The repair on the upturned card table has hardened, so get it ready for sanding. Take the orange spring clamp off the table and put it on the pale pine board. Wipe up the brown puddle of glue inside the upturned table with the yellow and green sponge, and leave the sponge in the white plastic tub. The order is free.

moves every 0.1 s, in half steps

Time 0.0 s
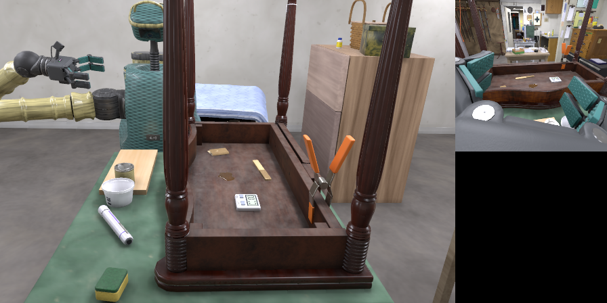C521 R393551557599507491490528405112e245606615

R502500501
R507506485501504503500
R516518463503512505500
R526528439504518508500
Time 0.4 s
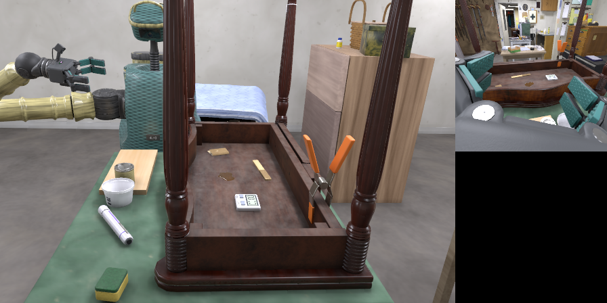C521 R395554551599509486484529406112e246605613

R532536422504524512500
R535540413506528515500
R538542410506530513500
R537542409506530513500e530468453
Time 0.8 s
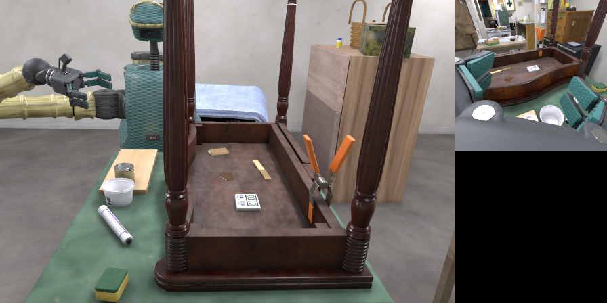C521 R402563532593519468463531413112e250599604

R537542409506530515500e534470448
R537544407506532515500
R537544407506532515500
R537542409508530515500
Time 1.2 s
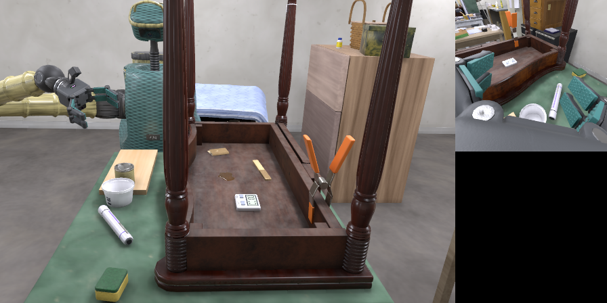C521 R409573511581531450442530424112e259592592

R537542407508530513500e557478435
R537542407506532515500e563484432
R537544407506532515496
R537542409506530515500
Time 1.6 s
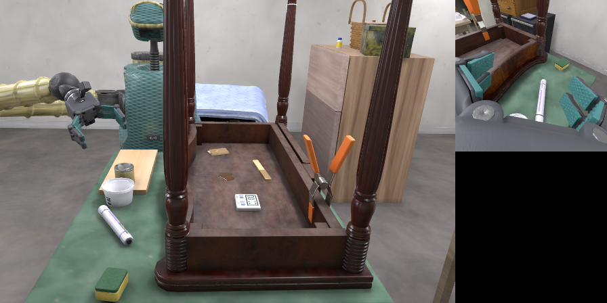C521 R417583491565542436424528441109e272588578

R537544409506530515492
R537544409504532514500e580490436
R537542409504532514496e586490438
R537542409506530513500e589492441
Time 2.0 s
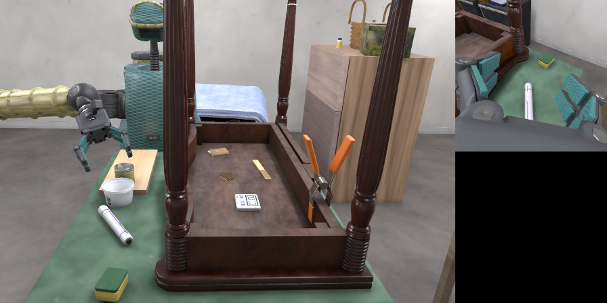C521 R424593470545551426411521460100e289585564

R537542409506530513496
R537542409506530515500
R538542410506530515496
R538542411504530514500
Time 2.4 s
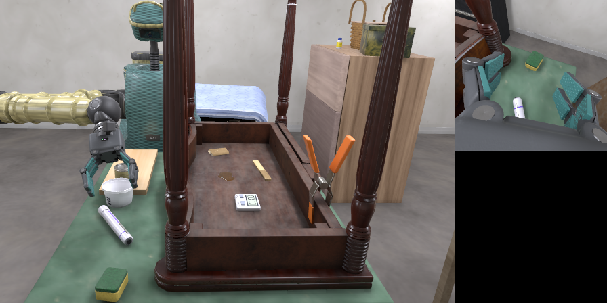C521 R432603450523558422403514481091e310582552

R536542411504530514496e618500457
R535542413506530515500e623506461
R537542413506530515500
R533536425504526512500
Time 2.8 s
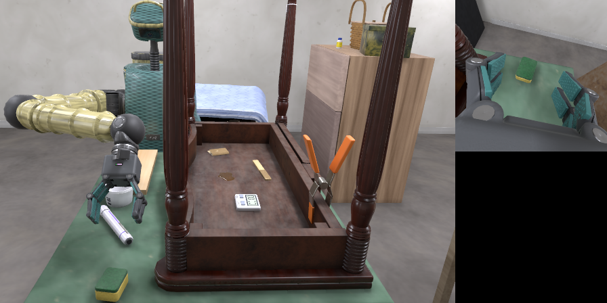C521 R439612430500564423400504503087e337582543

R526530439503520509500
R515518461500514506500
R507506485499506504497
hold
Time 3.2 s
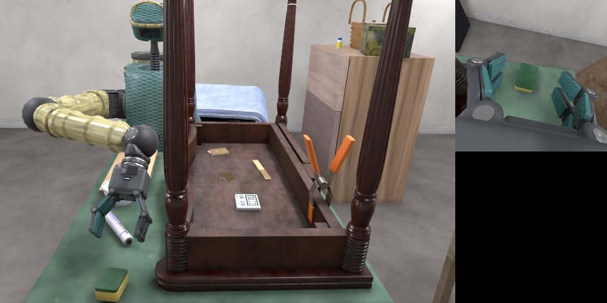C521 R441615423491564424401500511084e352584541

hold
hold
hold
hold
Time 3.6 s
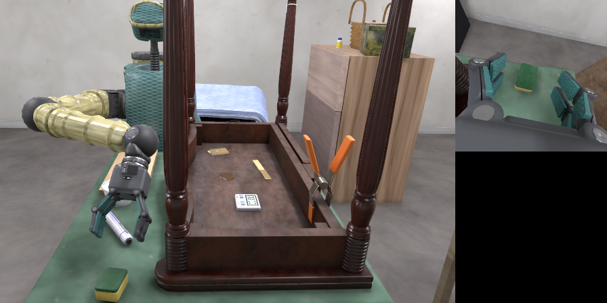C521 R441615423491564424401500511084e352583540

R501502498
R499516491
R497532482
R497544476
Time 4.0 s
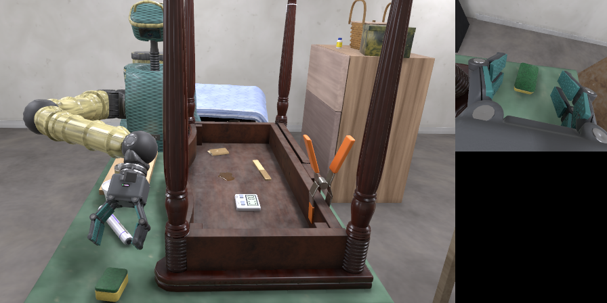C521 R441620420491564424401500511084e353585540

R498550474
R499550478
R497544484
R497534489
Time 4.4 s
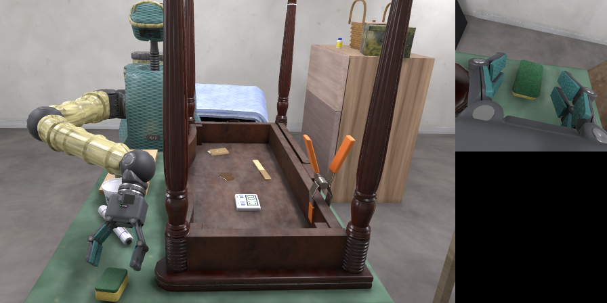C521 R440631416491564424401500511084e355591539

R500524494
R501512498
hold
hold
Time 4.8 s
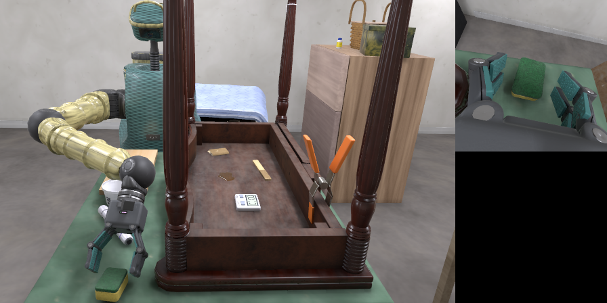C521 R440633415491564424401500511084e356593539

R500498500500500500460
R500498500500500500460
R502498501500500500460
R502500501500500500465
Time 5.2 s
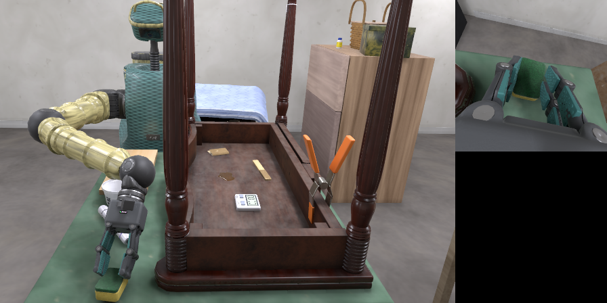C521 R440633415491564424401500511039e356593539

hold
hold
R500498500
R500482500
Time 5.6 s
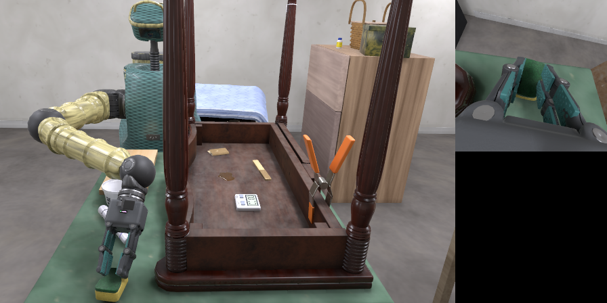C521 R440632415491564424401500511030e356593539

R500462500
R499444502
R499436502
R500442500
